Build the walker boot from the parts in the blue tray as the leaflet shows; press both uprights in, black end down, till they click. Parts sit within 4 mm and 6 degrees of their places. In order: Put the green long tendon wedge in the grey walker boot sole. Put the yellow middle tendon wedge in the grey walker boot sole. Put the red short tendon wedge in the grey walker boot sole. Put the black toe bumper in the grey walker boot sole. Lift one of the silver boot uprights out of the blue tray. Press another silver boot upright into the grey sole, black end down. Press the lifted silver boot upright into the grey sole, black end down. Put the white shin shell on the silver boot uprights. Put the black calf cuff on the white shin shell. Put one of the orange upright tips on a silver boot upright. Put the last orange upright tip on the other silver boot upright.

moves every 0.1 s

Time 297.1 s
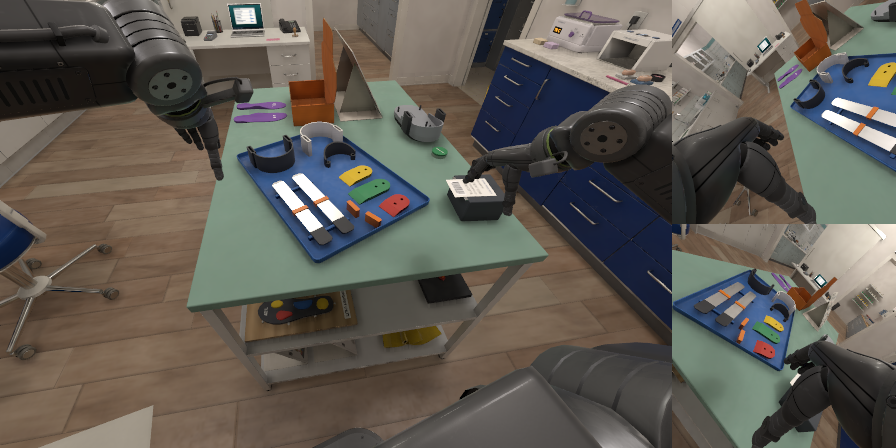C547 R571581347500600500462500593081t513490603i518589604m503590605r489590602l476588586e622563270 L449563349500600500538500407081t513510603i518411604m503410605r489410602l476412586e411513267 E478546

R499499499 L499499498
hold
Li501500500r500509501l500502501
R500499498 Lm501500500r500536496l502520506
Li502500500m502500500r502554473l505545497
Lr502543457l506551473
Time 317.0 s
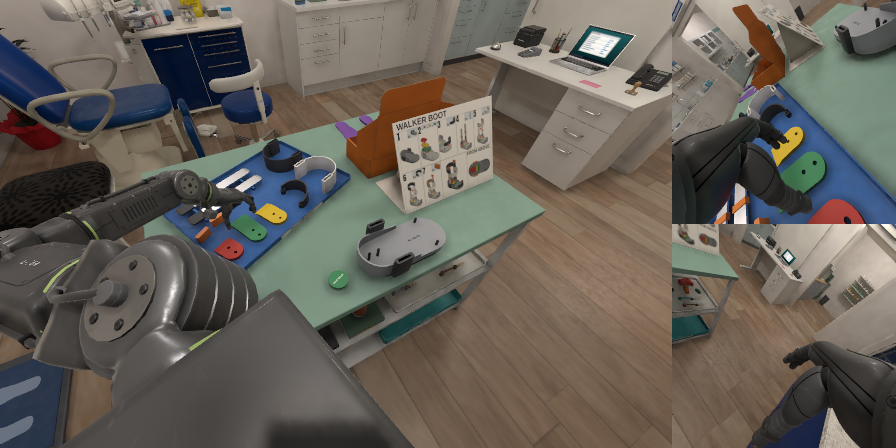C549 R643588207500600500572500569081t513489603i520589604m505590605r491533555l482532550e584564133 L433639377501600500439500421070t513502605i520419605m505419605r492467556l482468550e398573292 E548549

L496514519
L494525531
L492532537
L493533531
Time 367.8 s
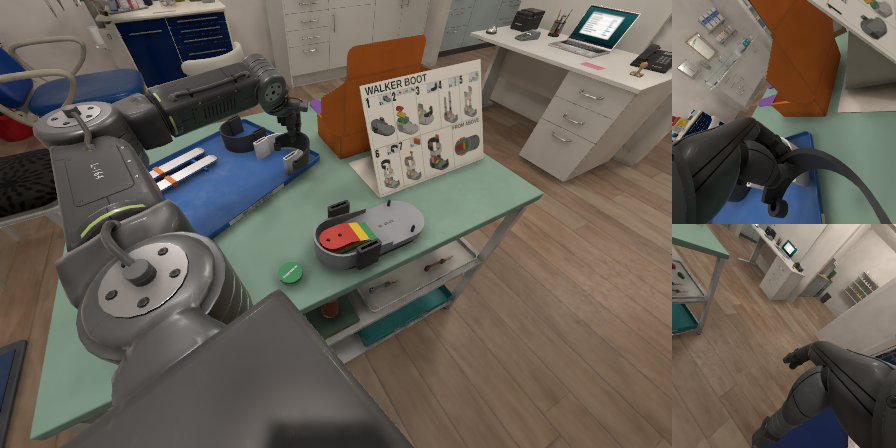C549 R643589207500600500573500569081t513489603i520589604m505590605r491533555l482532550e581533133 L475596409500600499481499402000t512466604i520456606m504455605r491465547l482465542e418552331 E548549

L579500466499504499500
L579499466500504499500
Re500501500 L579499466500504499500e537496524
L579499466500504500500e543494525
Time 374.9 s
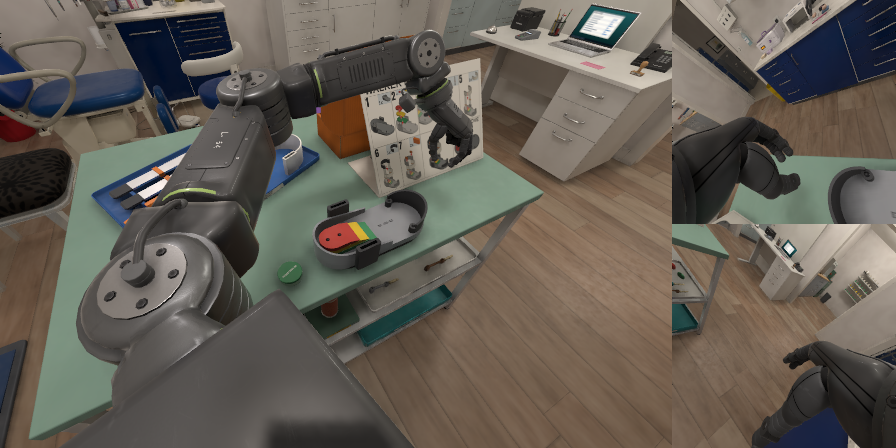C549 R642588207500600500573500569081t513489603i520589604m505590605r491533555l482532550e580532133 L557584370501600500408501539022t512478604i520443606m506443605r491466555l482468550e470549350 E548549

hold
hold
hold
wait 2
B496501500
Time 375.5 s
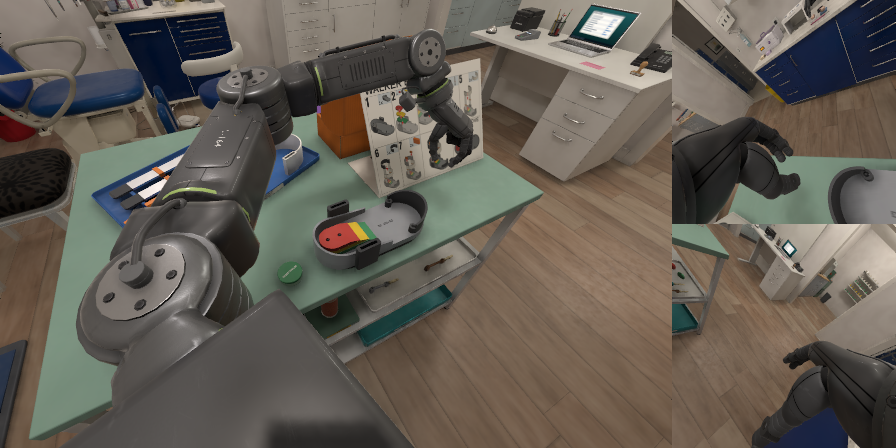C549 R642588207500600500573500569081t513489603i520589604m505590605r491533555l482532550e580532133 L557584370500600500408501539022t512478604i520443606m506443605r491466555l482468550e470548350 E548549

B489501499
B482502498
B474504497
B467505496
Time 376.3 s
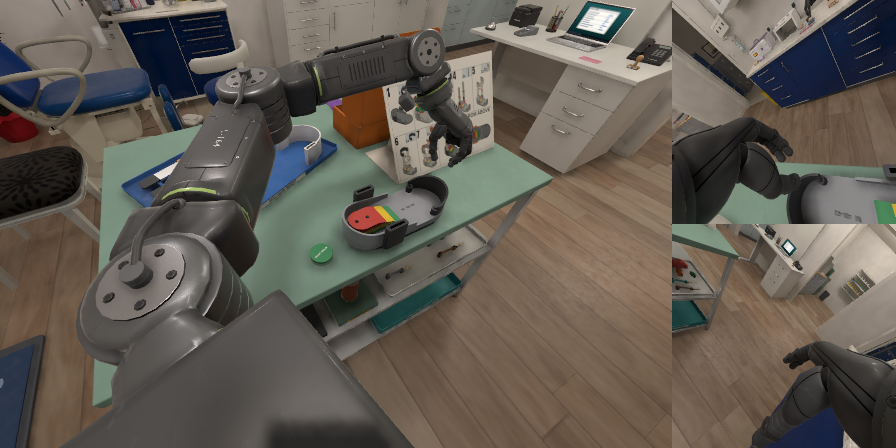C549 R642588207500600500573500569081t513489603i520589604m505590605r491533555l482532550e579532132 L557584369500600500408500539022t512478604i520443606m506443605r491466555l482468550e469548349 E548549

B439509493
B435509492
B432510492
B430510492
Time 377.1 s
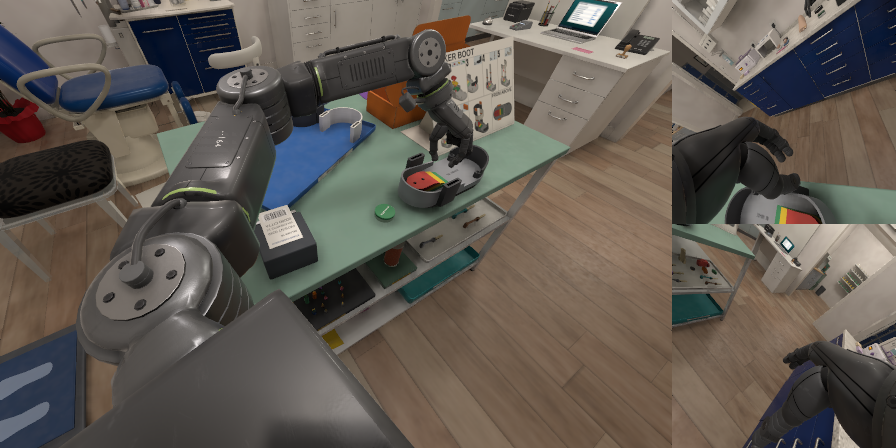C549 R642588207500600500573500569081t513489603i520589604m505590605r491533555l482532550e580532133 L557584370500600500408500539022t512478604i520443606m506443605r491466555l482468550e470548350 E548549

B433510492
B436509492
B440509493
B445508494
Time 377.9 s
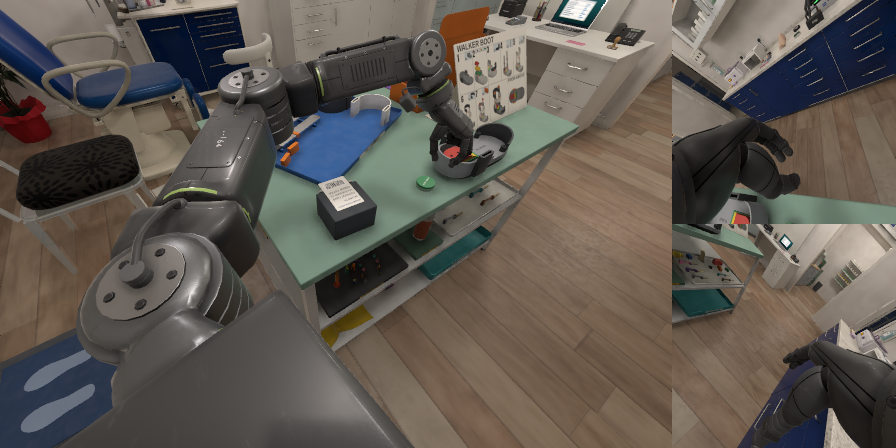C549 R643588207500600500573500569081t513489603i520589604m505590605r491533555l482532550e581532133 L558584370501600500408501539022t512478604i520443606m506443605r491466555l482468550e471548350 E548549

B476503497
B483502498
B491501499
B496504500
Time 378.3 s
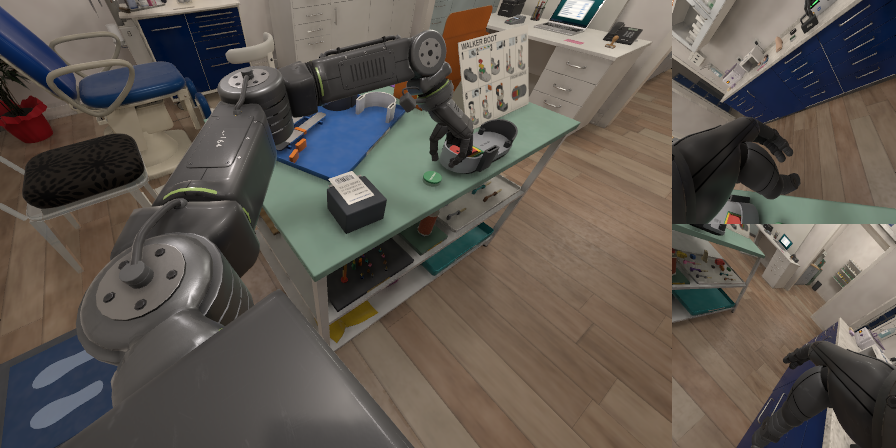C549 R643588207500600500573500569081t513489603i520589604m505590605r491533555l482532550e581532133 L558584370501600500408501539022t512478604i520443606m506443605r491466555l482468550e471548350 E548549

B496512499
B491524497
B485536495
B480546493
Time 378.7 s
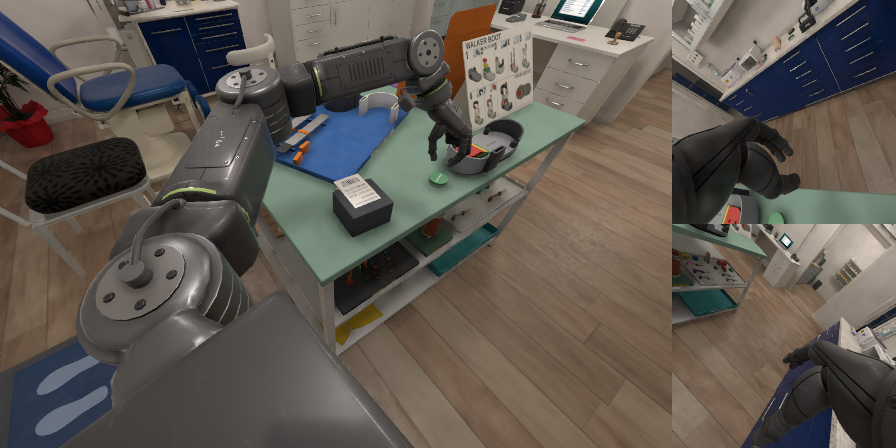C549 R641589207499600500573500569081t513489603i520589604m505590605r491533555l482532550e577532133 L556585370500600500408500539022t512478604i520443606m506443605r491466555l482468550e467548350 E548549

B477553492
B476556492
B477556493
B478553493
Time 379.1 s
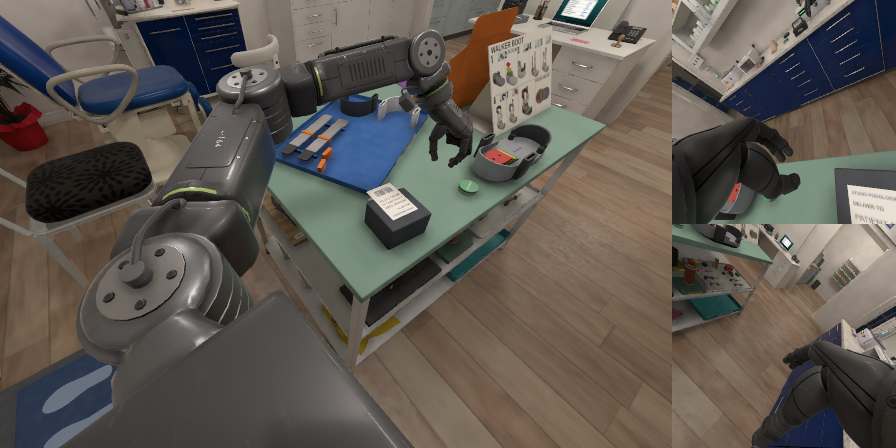C549 R642588207500600500573500569081t513489603i520589604m505590605r491533555l482532550e580532133 L557584370501600500408501539022t512478604i520443606m506443605r491466555l482468550e471548350 E548549

B481546493
B484537495
B489527497
B494514498
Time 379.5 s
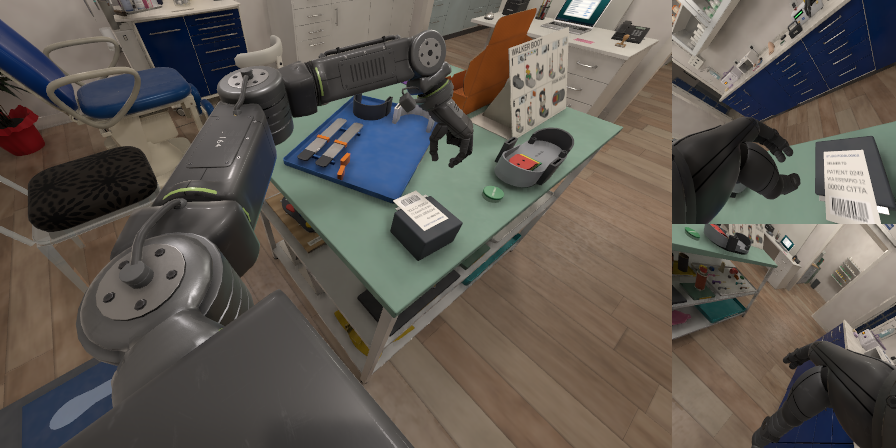C549 R643588207500600500573500569081t513489603i520589604m505590605r491533555l482532550e582532132 L558584369501600500408501539022t512478604i520443606m506443605r491466555l482468550e472548349 E548549

B498509498
B498517498
B497532496
B496545494
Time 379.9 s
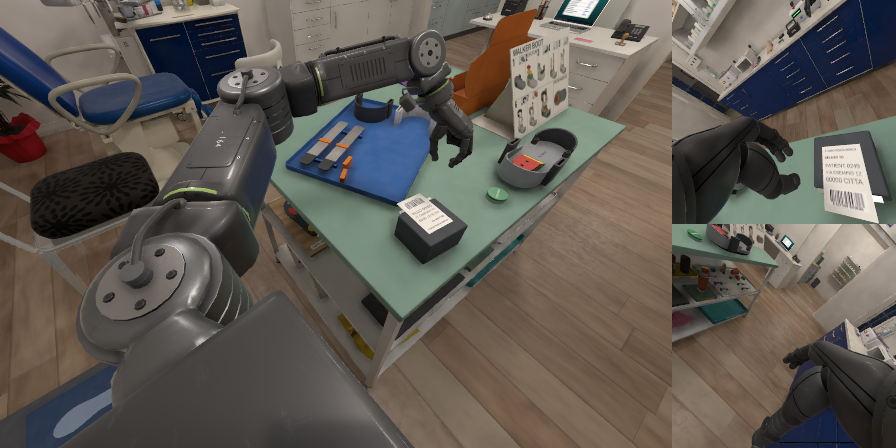C549 R641590208499600500573500569081t513489603i520589604m505590605r491533555l482532550e577532135 L556584370500600500408499539022t512478604i520443606m506443605r491466555l482468550e467548352 E548549

B496551494
B495549495
B496540495
L505498494501500501500 B498525496
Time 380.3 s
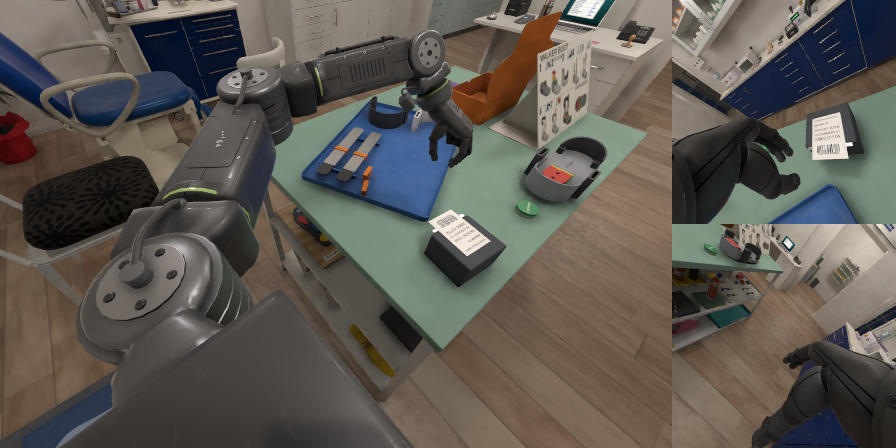C549 R643587206501600499573500569081t513489603i520589604m505590605r491533555l482532550e582532131 L558585369501600499408501539022t512478604i520443606m506443605r491466555l482468550e472548348 E548549

B499510499
L504498495
hold
hold
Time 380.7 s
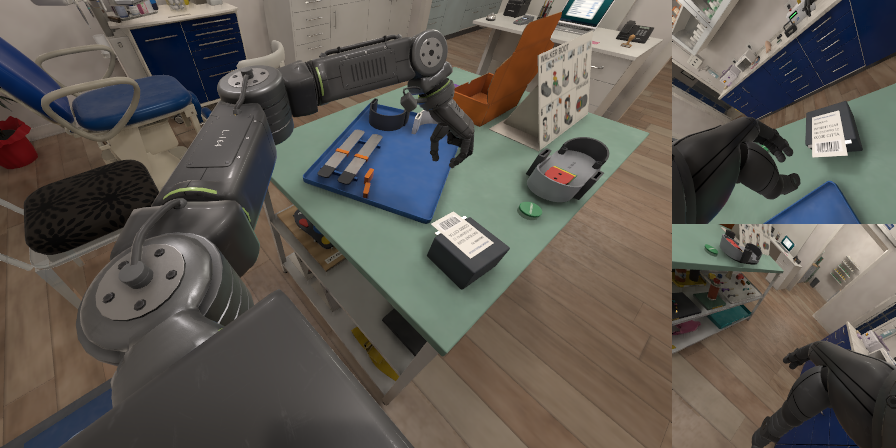C549 R642589207500600500573500569081t513489603i520589604m505590605r491533555l482532550e579532133 L557584370500600500408500539022t512478604i520443606m506443605r491466555l482468550e470548350 E548549

hold
hold
hold
hold
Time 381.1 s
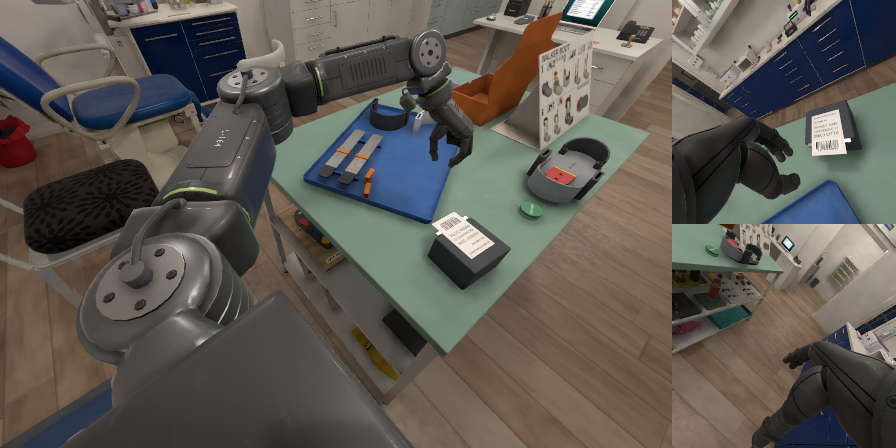C549 R642588207500600500573500569081t513489603i520589604m505590605r491533555l482532550e580532132 L557584370500600500408500539022t512478604i520443606m506443605r491466555l482468550e470548349 E548549

hold
B501503500
B502512499
B504523497
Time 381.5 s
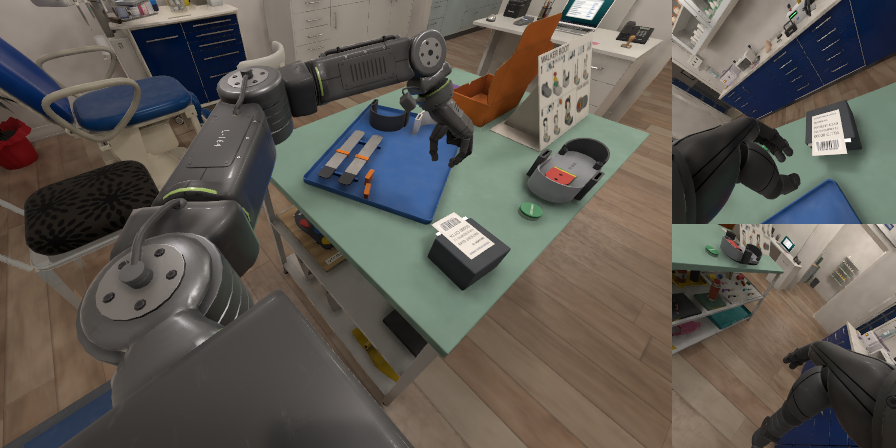C549 R642589207500600500573500569081t513489603i520589604m505590605r491533555l482532550e579532134 L557584370500600500408500539022t512478604i520443606m506443605r491466555l482468550e469548351 E548549

B507533496
B509542496
B511550495
B512556493
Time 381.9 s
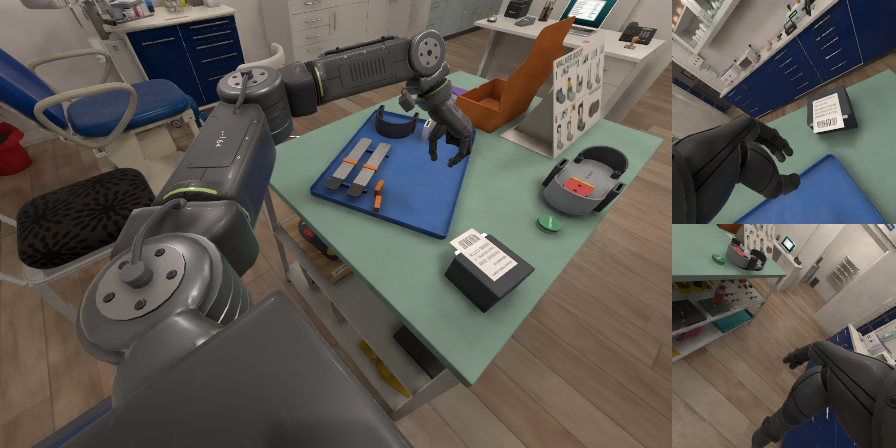C549 R642588207500600500573500569081t513489603i520589604m505590605r491533555l482532550e580532133 L557584370500600500408500539022t512478604i520443606m506443605r491466555l482468550e470548350 E548549

B513561493
B513565493
B514566493
B514565493
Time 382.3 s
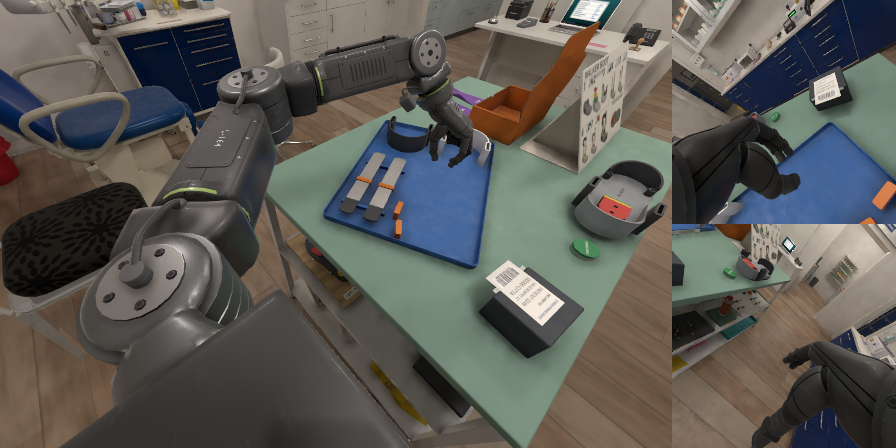C549 R642588207500600500573500569081t513489603i520589604m505590605r491533555l482532550e580532133 L557584370500600500408500539022t512478604i520443606m506443605r491466555l482468550e470548350 E548549

B513563493
B512559493
B511553494
B510545495
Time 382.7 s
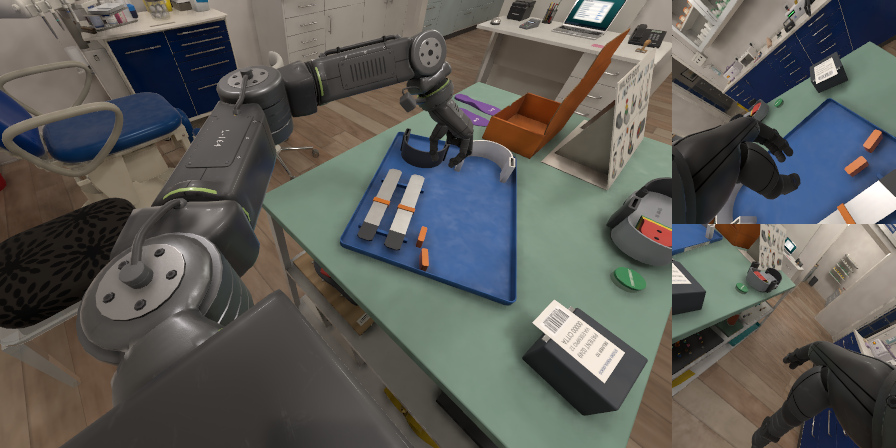C549 R642588207500600500573500569081t513489603i520589604m505590605r491533555l482532550e580532132 L557584369500600500408500539022t512478604i520443606m506443605r491466555l482468550e471548349 E548549

B508537496
B506527497
B503517498
hold
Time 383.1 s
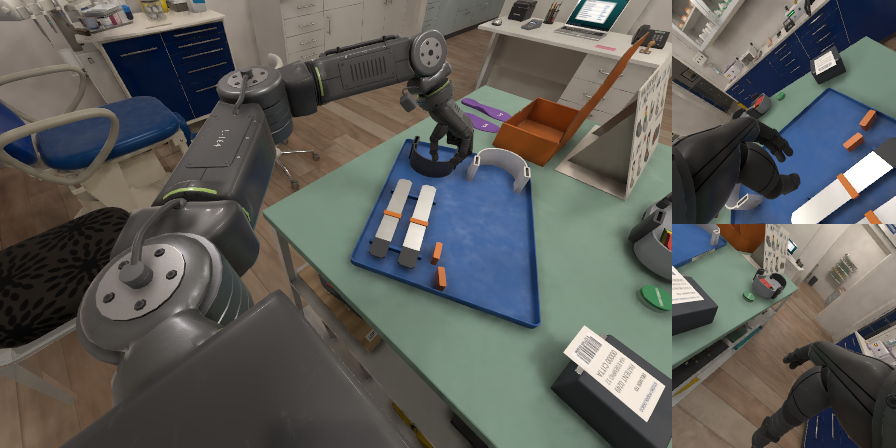C549 R642588206500600500573500569081t513489603i520589604m505590605r491533555l482532550e580532131 L558585369500600500408500539022t512478604i520443606m506443605r491466555l482468550e471547348 E548549

hold
hold
hold
hold
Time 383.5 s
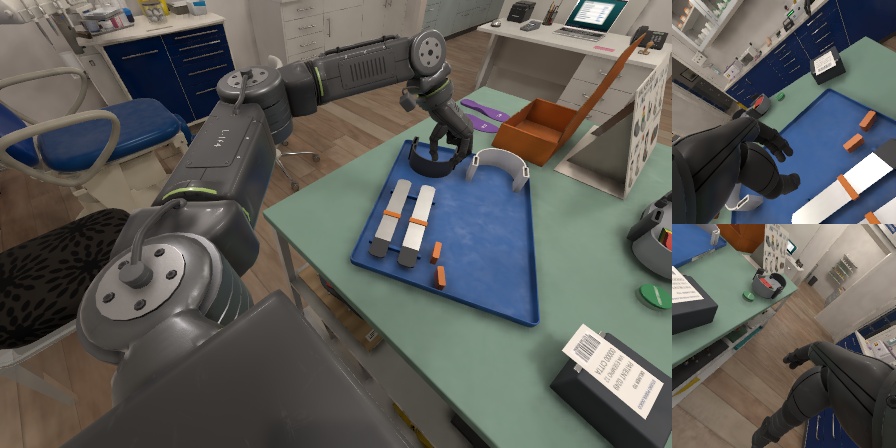C549 R642588207500600500573500569081t513489603i520589604m505590605r491533555l482532550e580532133 L557584370500600500408500539022t512478604i520443606m506443605r491466555l482468550e470548350 E548549

hold
hold
hold
hold
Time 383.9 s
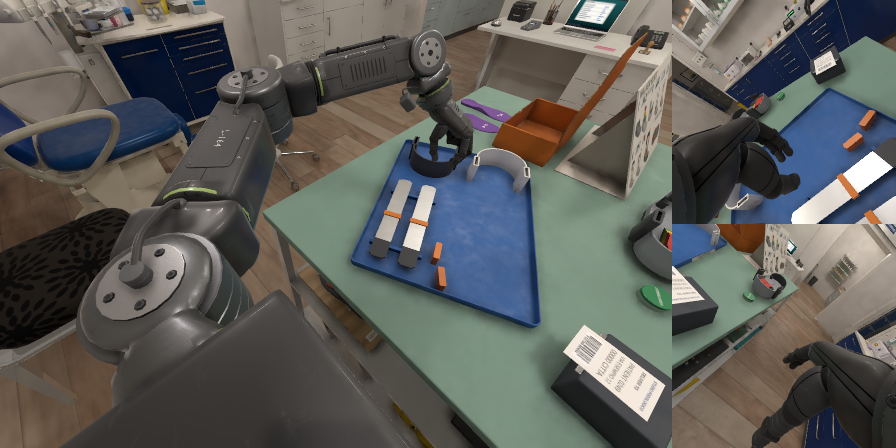C549 R642588207500600500573500569081t513489603i520589604m505590605r491533555l482532550e580532133 L557584370500600500408500539022t512478604i520443606m506443605r491466555l482468550e470548350 E548549

hold
hold
L498512500t500504500i500496499m500497500
L497526500t500509500i500491499m500491500
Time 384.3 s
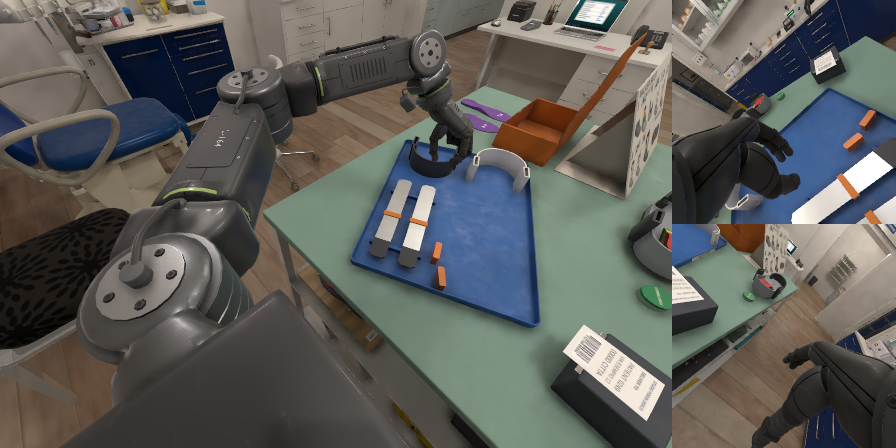C549 R642588207500600500573500569081t513489603i520589604m505590605r491533555l482532550e580532133 L557585370500600500408500539023t512479604i520443606m506443605r491466555l482468550e470548350 E548549

L496546500t500514501i500486500m500486501
L496560500
L496568501e499525499
L496568501
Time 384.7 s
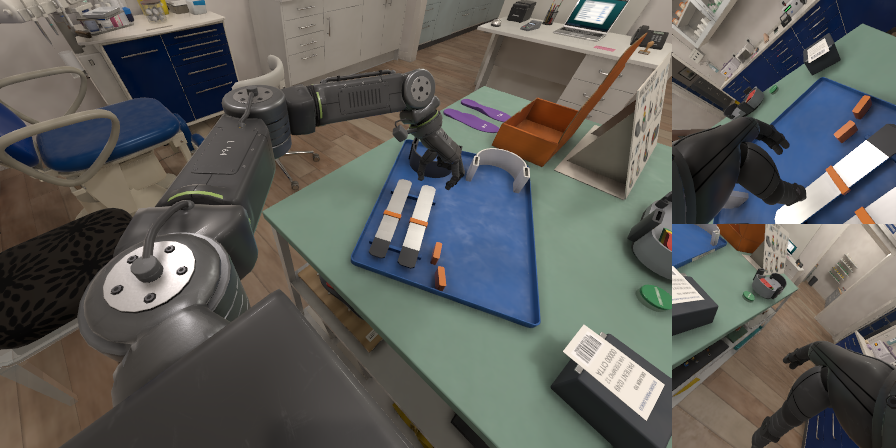C549 R642588207500600500573500569081t513489603i520589604m505590605r491533555l482532550e580532133 L557602370500600500408500539050t512492605i520429606m506429606r491466555l482468550e469555350 E548549

L496558500
L497545499
L498527499
L498514499
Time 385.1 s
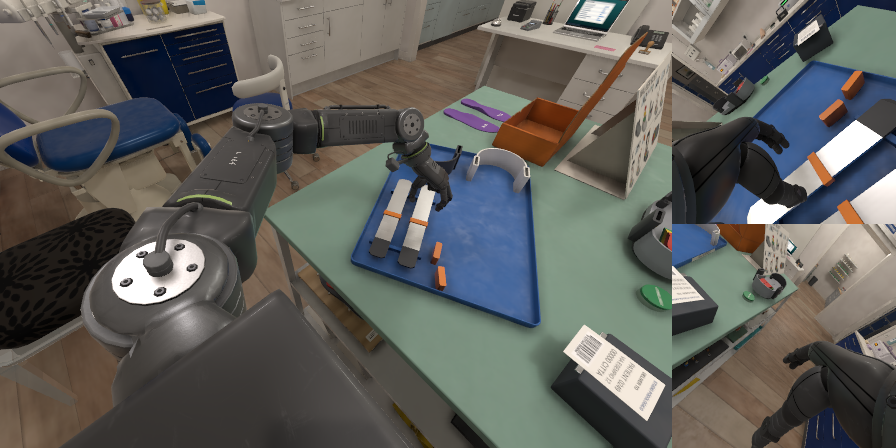C549 R642588207500600500573500569081t513489603i520589604m505590605r491533555l482532550e580532133 L556618370500600500408500539051t512493605i520429606m506429606r491466555l482468550e470561349 E548549

hold
hold
hold
hold
L499511500
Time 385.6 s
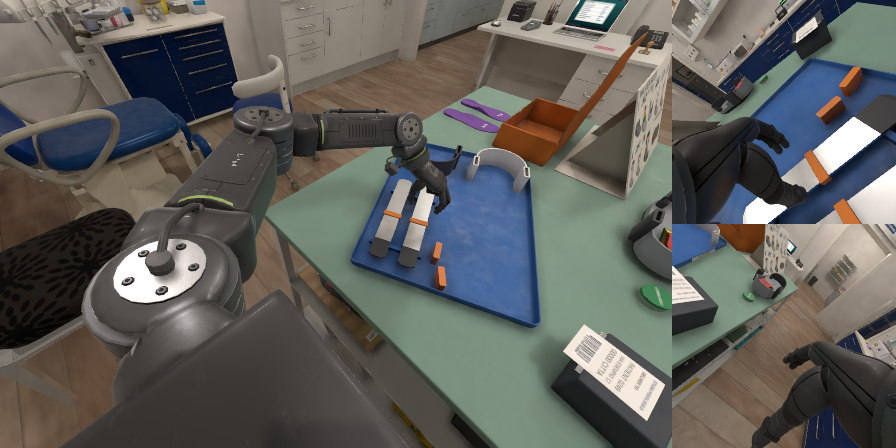C549 R642588207500600500573500569081t513489603i520589604m505590605r491533555l482532550e580532133 L556619370500600500408500539051t512493605i520429606m506429606r491466555l482468550e470562349 E548549

L499523500500500499500
L499530500
L499530500
L500521499
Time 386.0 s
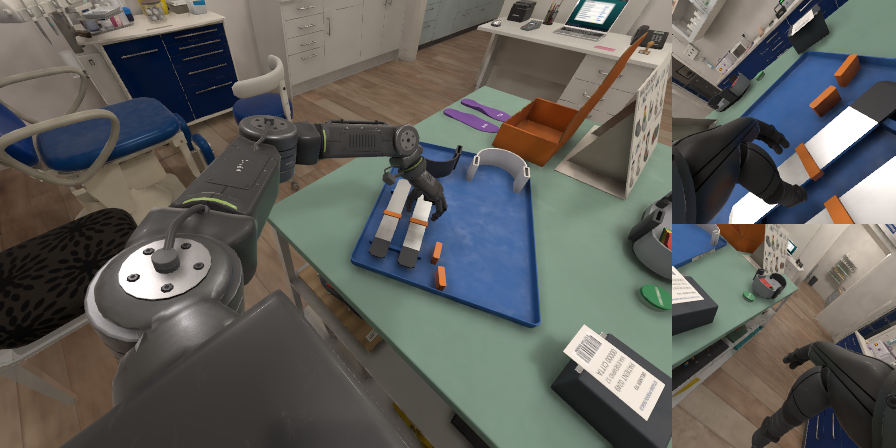C549 R642588207500600500573500569081t513489603i520589604m505590605r491533555l482532550e580532133 L556627370501600500408501539051t512493605i520429606m506429606r491466555l482468550e471566349 E548549

hold
L499504499
hold
hold
Rt500503501i500495501m500497500 Li500502500m500503500
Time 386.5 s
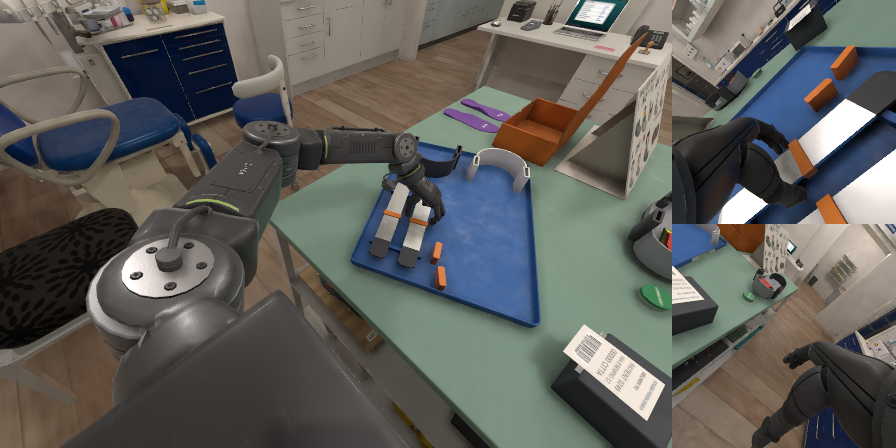C549 R642588207500600500573500569081t513489603i520589604m505590605r491533555l482532550e580532133 L556630370501600500408501539051t512493605i520429606m506429606r491466555l482468550e472567348 E548549

Rt500508501i500489501m500492500 Lt501494500i500508500m500509500
Rt500512501i500486501m500488500 L499499500t501491500i500511500m500513500
Rt500512500i500489500m500488500 Lt500491499i500512499m500513499
Rt500510500i500496500m500490500 Lt500490499i500512499m500504499
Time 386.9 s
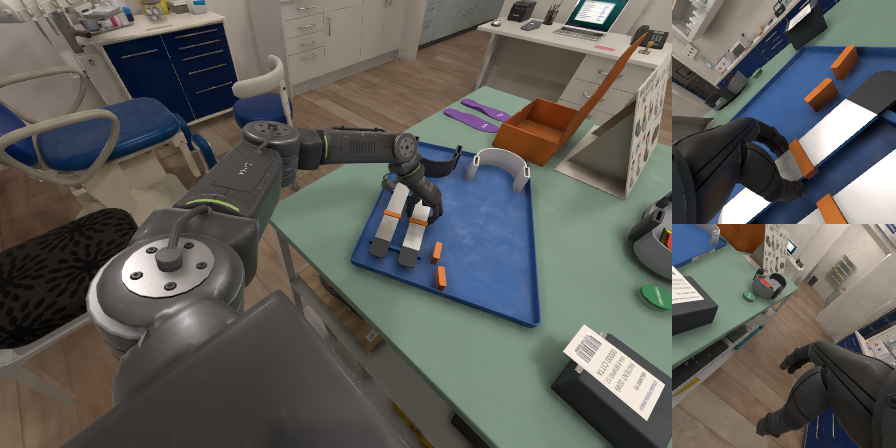C549 R642588207500600500573500569062t513501605i520574606m505578605r491533555l482532550e580532133 L556630370501600500408501539037t513488605i520438606m506439606r491466555l482468550e472567348 E548549

Rt500505500i500497500m500495500 Lt500495499i500502499m499503498
Rt500505500m500499500 Lt501486498i499504499m499506498r500500498l500499498
Rt500510500i500495500m500497500r500501499l501501499 Lt501478495i499508498m499510497l501500498
Rt500502500i500500499m500499500r500501500l501501500 Lt502478495i499509498r500500497l501500498
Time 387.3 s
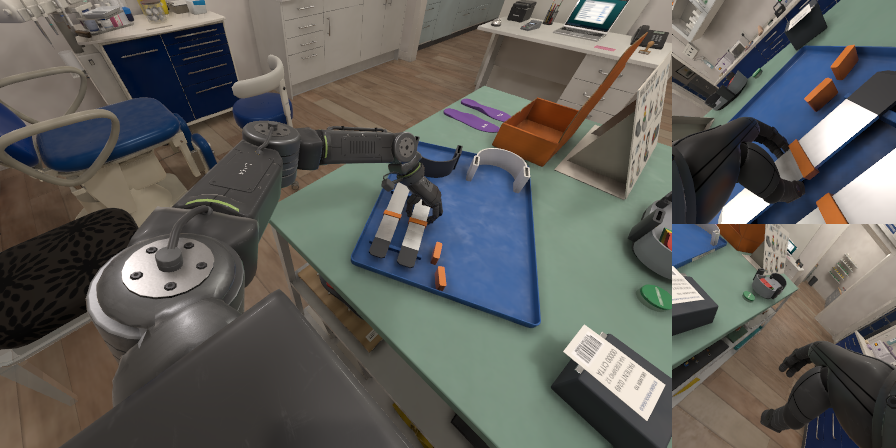C549 R642588207500600500573500569050t513509605i520571606m505573605r491534555l482533550e580532133 L556630370501600500408501539035t513487605i520439605m505439606r491466554l482467549e472567348 E548549

Rt500498500i500501500m500499500 Lt502477495i499511498m500512496l501500498
Ri500502500 Lm500513496r500500498
Lr500500498l500500498
Rr500499500 Lr500500498l500500498
hold
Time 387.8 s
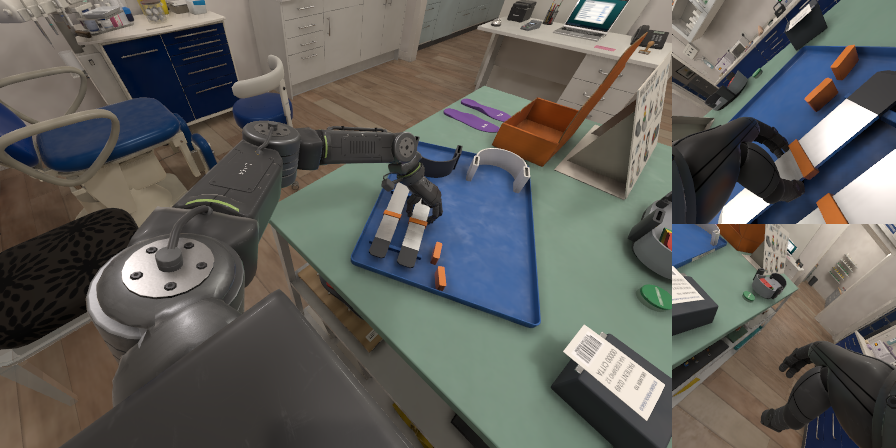C549 R642588207500600500573500569052t513508605i520572605m505572605r491534556l482533550e580532133 L556630370501600500408501539035t513487605i520439605m506439606r492466551l482467546e472567348 E548549

Lm499512496r500500498l500500498
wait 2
Lr500499498l500499499
R499500501500499500500 L499497499
R502501507500493500500 L499488499
R506504516500486500500 L498477497
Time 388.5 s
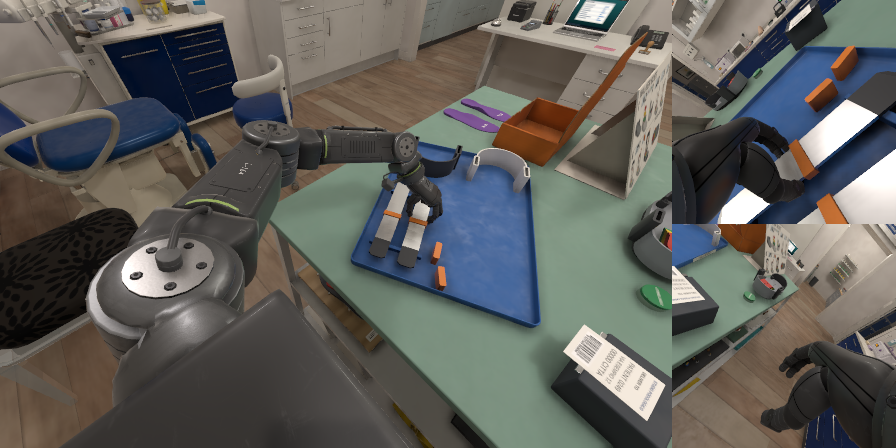C549 R643588208500600500571500570052t513507605i520572605m505572605r492533556l482533550e580532133 L556629370501600500408501539035t513487605i520439606m505439606r492465548l482466543e472567348 E548549

R512507529500475500500 L495465491e486480503
R518510539500466500500 L491455482
R522512547500459500500 L487447472
R523514552501456499500 L483444464
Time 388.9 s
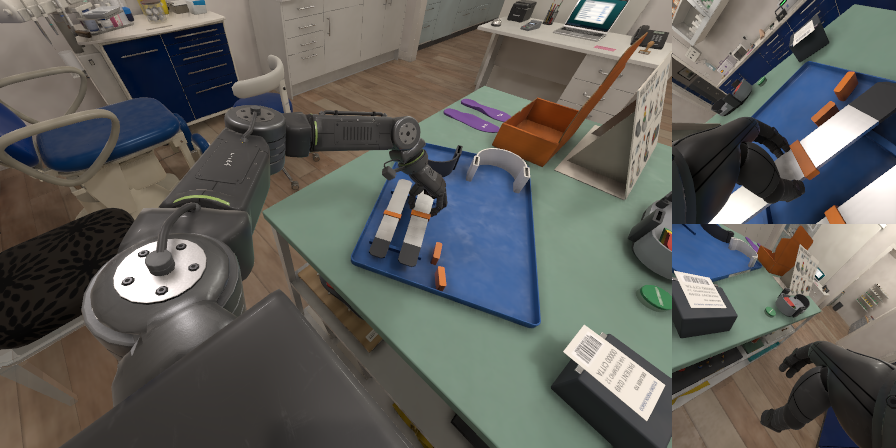C549 R648591218499600499545501589052t513507605i520572605m505572605r492533556l482533550e592546139 L554617366501600501408501539035t513487605i520439606m505439606r492465548l482466543e465560349 E548549

R521514552501456499500 L482445462
R519513549501459499500 L482450464
R514510541501466499500e532534560 L485459471
R510507531500474499500e523516548 L489470478
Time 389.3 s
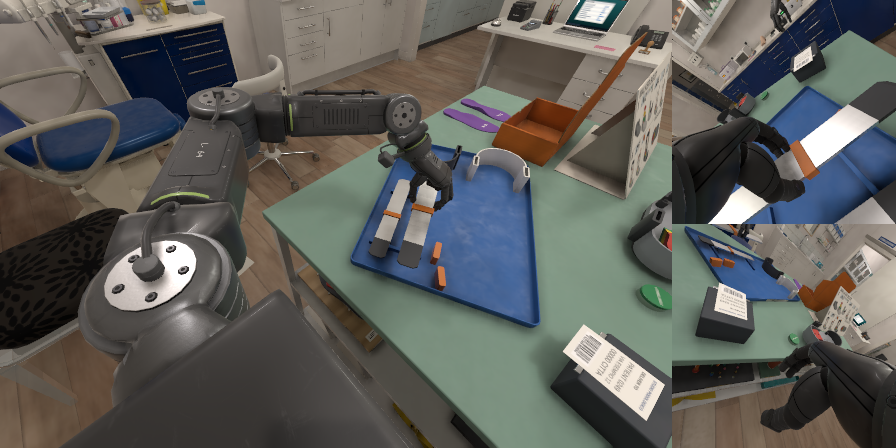C549 R654596234499600500501500600052t513507605i520572605m505572605r492533556l482533550e606565158 L549601354501600501408501539035t513487605i520439606m505439606r492465548l482466543e455554349 E548549

R505503519500484499500 L493481486
hold
hold
hold
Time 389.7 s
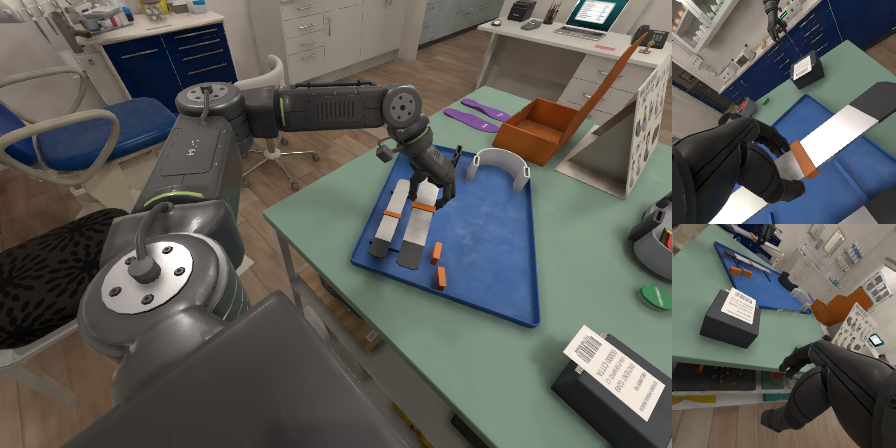C549 R656597239500600500487500599052t513507605i520572605m505572605r492533556l482533550e609566165 L547597351501600500408501539035t513487605i520439606m505439606r492465548l482466543e454552348 E548549

hold
Lt500477494i499511497r500499499l500499500
B500500501
B498501508
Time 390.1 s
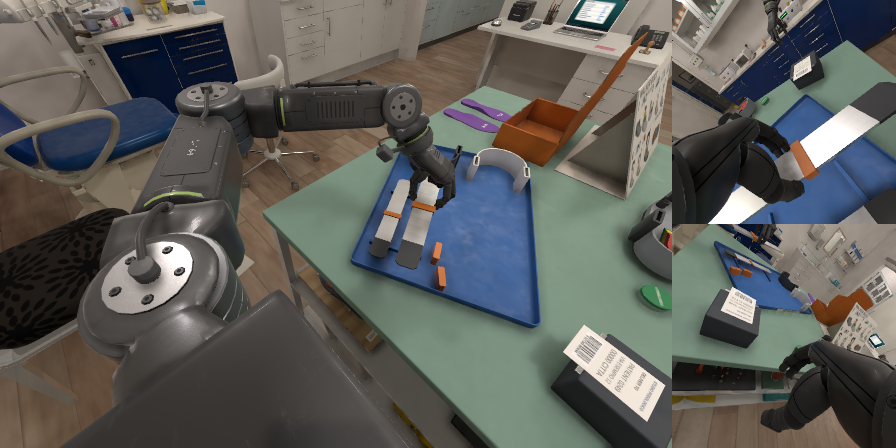C549 R656597239500600500487500599052t513507605i520572605m505572605r492533556l482533550e609566165 L547597351501600500408501539035t512487604i520440605m505439606r492465547l482465543e454552348 E548549

R499499499 Lt502478495r500499500 B496503520
B492506535
B489508548
B487509559
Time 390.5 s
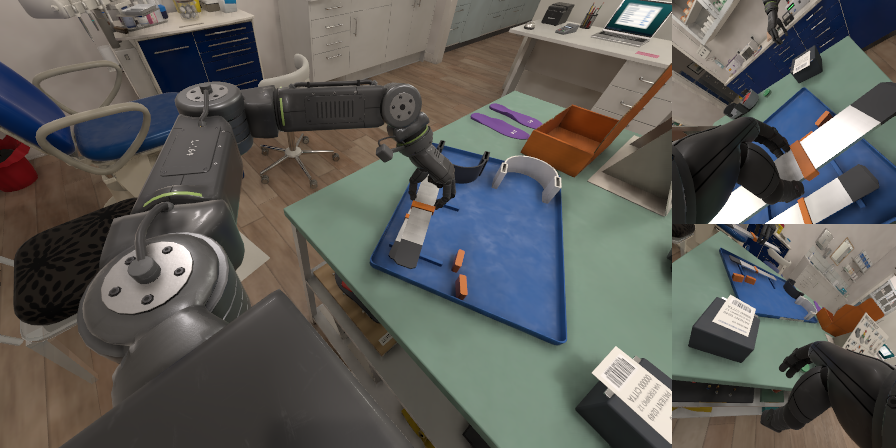C549 R656597239500600500487500599052t513507605i520572605m505572605r492533556l482533550e608566165 L547597351501600500408500539035t512487604i520440605m505440605r492464547l482465543e453552348 E548549

B485510567
B484511572
B484511573
B484511571
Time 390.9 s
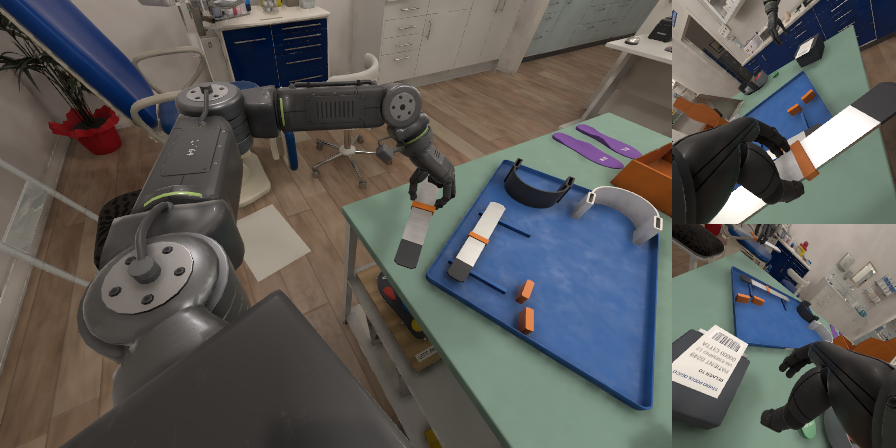C549 R656597239500600500487500599052t513507605i520572605m505572605r492533556l482533550e609566165 L547597351501600500408501539035t512487604i520440605m505440605r492464547l482465543e453552348 E548549

B485510567
B487509559
B490507548
B493505535
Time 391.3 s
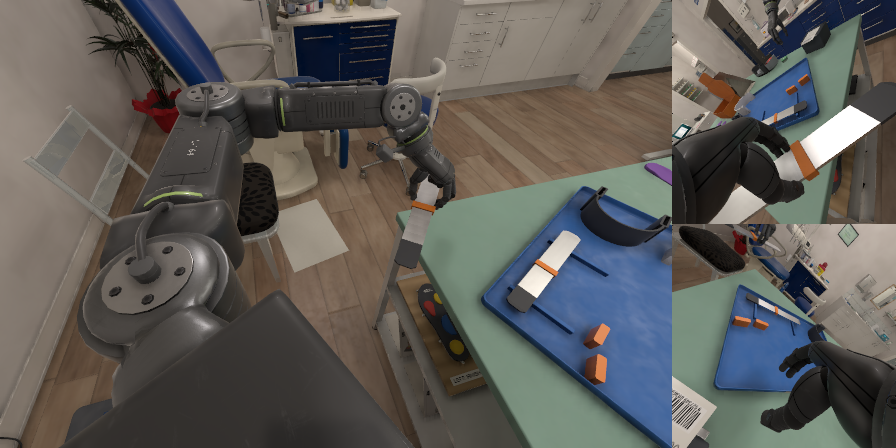C549 R656596239500600500487500599052t513507605i520572605m505572605r492533556l482533550e610566165 L548597351501600500408501539035t512487604i520440605m505440605r492464547l482465543e454553348 E548549

B496503520
B498502509
B501501511
B503500524
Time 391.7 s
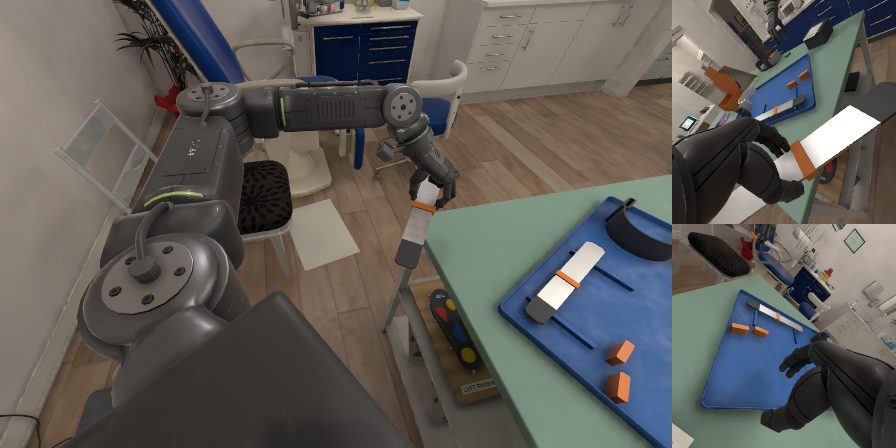C549 R656597239500600500487500599052t513507605i520572605m505572605r492533556l482533550e609566166 L548597351501600500408501539035t512487604i520440605m505440605r492464547l482465543e454553349 E548549

B505500538
B507501550
B508502560
B509502568
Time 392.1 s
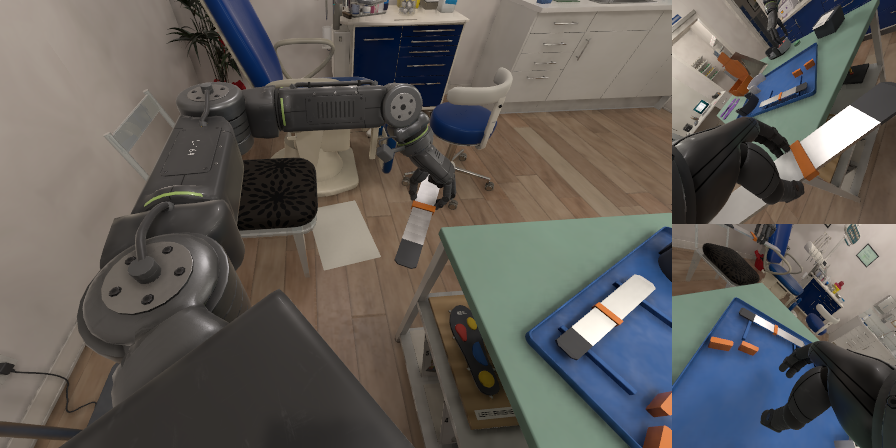C549 R656597239500600500487500599052t513507605i520572605m505572605r492533556l482533550e609566166 L547597351501600500408501539035t512487604i520440605m505440605r492464547l482465543e453553348 E548549

B509502573
B509502574
B509502571
B509502565
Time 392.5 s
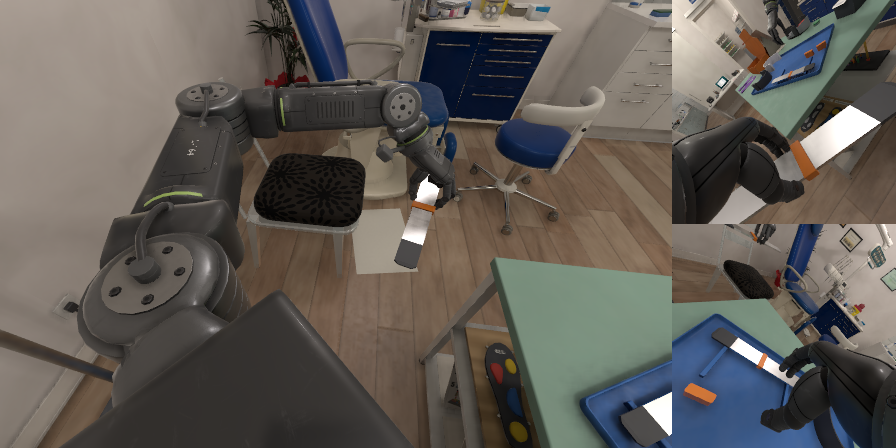C549 R656597239500600500487500599052t513507605i520572605m505572605r492533556l482533550e609566165 L547597351501600500408501539035t512487604i520440605m505440605r492464547l482465543e454552348 E548549

B507502557
B506502547
B504501535
B503500520
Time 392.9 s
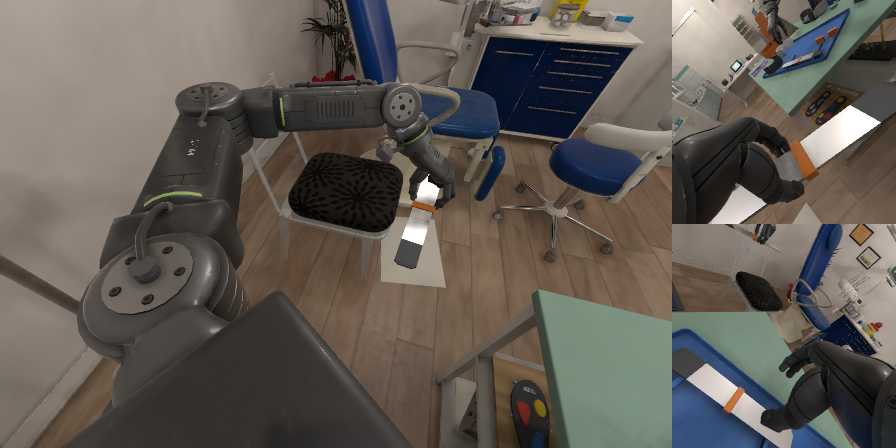C549 R656597238500600500487500599052t513507605i520572605m505572605r492533556l482533550e609566165 L547597351501600500408501539035t512487604i520440605m505440605r492464547l482465543e454552348 E548549

L499498498t503478495i498511497m500511497
hold
hold
hold
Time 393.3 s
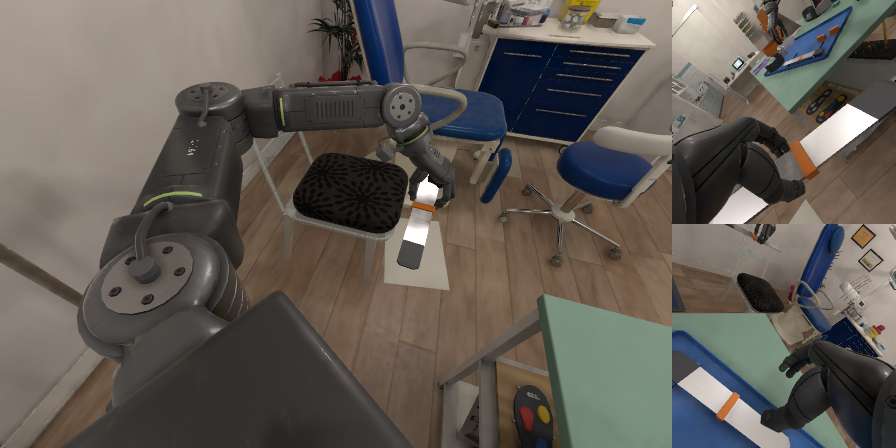C549 R656597239500600500487500599052t513507605i520572605m505572605r492533556l482533550e609566166 L547597351501600500408501539035t513487605i519440605m506440606r492464547l482465543e453553348 E548549

hold
hold
hold
hold
E486502
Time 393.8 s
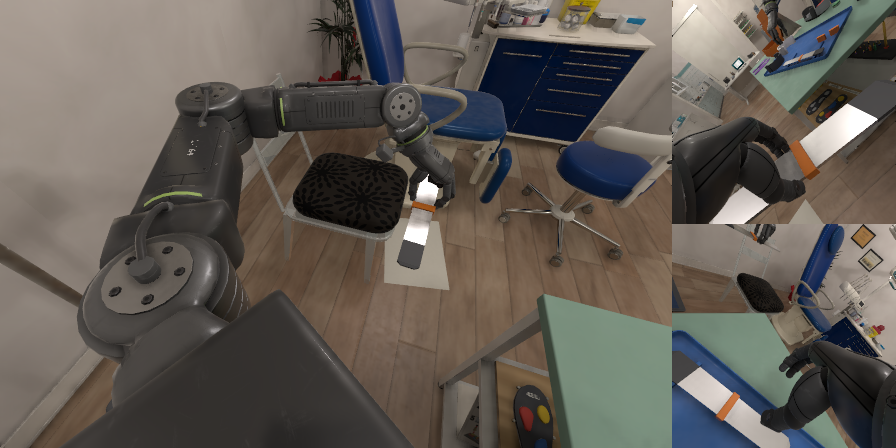C549 R656597239500600500487500599052t513507605i520572605m505572605r492533556l482533550e609566165 L547597351501600500408501539035t514487605i519440605m506440606r492464547l482465543e453552348 E548549

E459505
E426509
E398513
Lt500477495 E384514
